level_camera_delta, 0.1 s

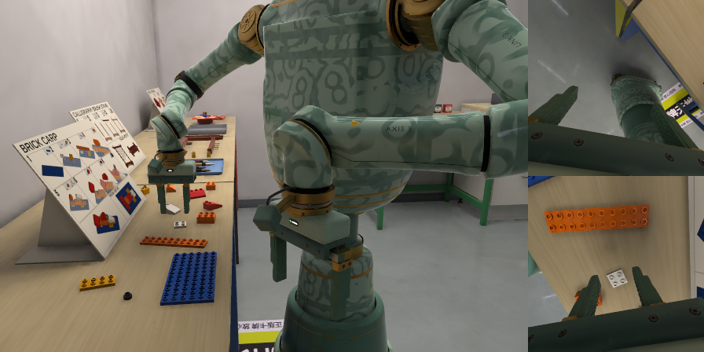R -233 349 973, -1 100 1, -100 -1 -1, 49. L 55 303 502, 0 100 0, -59 0 80, 110. Base. Camera 410, 0 26 96, 100 2 0

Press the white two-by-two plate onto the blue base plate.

R500506522500482499500 L500500500 B500500500
